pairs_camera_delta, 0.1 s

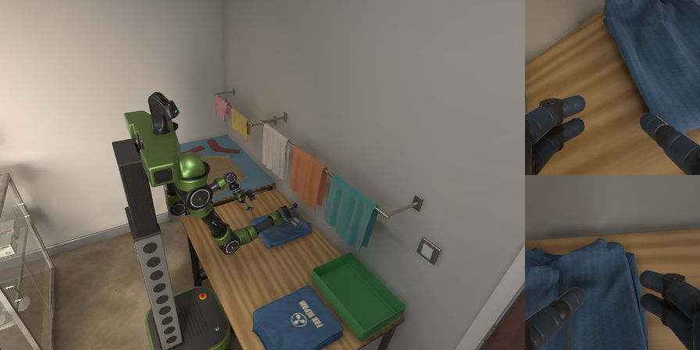R 204 277 1870, 57 46 68, 50 47 -73, 50, tips 0 -34 146, 12 33 147, -12 33 147. L -67 181 1976, 58 47 67, -2 83 -56, 50, tips 0 34 145, 12 -33 147, -12 -33 147. Base. Camera 1349, 3 -84 -54

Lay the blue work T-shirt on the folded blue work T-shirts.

R: position x=-20 y=+8 z=-10 rotation rx=-5.6 ry=-3.1 rz=-8.5 grip=+1 thumb thumb_x=+0 thumb_y=+0 thumb_z=+0 index index_x=+0 index_y=+0 index_z=+0 middle middle_x=+0 middle_y=+1 middle_z=+0 | L: position x=-4 y=+7 z=-1 rotation rx=+2.7 ry=+2.5 rz=+2.7 grip=+1 thumb thumb_x=+0 thumb_y=+0 thumb_z=+0 index index_x=+0 index_y=-1 index_z=+0 middle middle_x=+0 middle_y=+0 middle_z=+0 | base forward=+0 left=+0 turn_left=+0.0
